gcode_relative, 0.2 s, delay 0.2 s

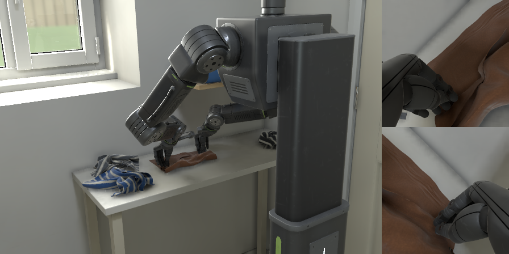R 580 -98 821, 0 1 -100, 100 0 0, 0, tips 12 37 104, 19 44 106, 3 42 106, -11 42 102, -23 44 92. L 550 84 818, 0 0 -100, -100 0 0, 0, tips 12 -46 102, 19 -40 105, 3 -38 105, -10 -38 102, -24 -40 92. Base. Camera -798 792 1420, 82 -50 -29, -53 -85 -3

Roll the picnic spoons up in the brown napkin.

T1 G91 G1 X-2.5 Y-0.2 Z5.1 A-0.1 B-0.9 C0.1 S0.0
T2 G91 G1 X-1.3 Y-0.1 Z4.2 A-0.2 B-1.2 C0.0 S0.0
